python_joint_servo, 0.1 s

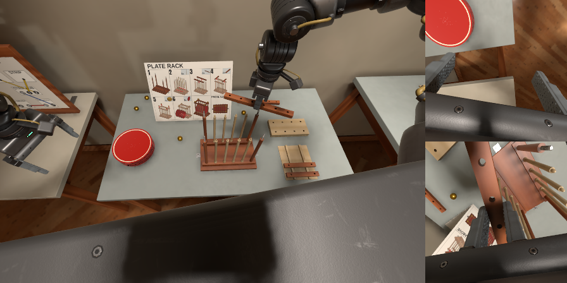R joints 110 33 -120 113 -66 8 110, 488 -246 1106, 0 0 -100, -85 53 0, 21. L joints 119 59 -122 129 -75 7 -143, 402 380 1133, 0 0 -100, -87 50 0, 110. Torso joints 895. Base. Head -11 61. Camera 114 -12 1573, 47 -9 -88, -18 -98 0
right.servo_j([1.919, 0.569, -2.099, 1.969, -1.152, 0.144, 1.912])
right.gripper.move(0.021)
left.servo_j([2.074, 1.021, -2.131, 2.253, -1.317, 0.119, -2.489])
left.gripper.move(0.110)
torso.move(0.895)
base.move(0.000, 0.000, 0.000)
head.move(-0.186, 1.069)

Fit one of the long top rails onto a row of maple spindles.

right.servo_j([1.924, 0.485, -2.073, 2.106, -1.130, 0.106, 1.950])
right.gripper.move(0.000)
left.servo_j([2.076, 1.023, -2.130, 2.254, -1.318, 0.121, -2.489])
